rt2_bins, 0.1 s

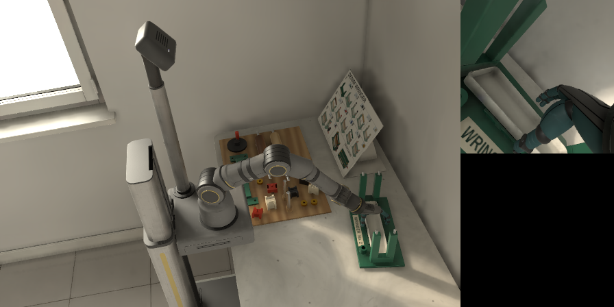R 638 -81 792, 14 -9 -99, 98 -15 16, 75, tips 12 -5 104, 18 82 105, 4 82 106. Base. Camera 102 -1190 2283, 2 74 -67, 98 -14 -12

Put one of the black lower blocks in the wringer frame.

0 120 132 132 126 128 128 17 128 129 128 128 128 128 128 128 128 128 128 128
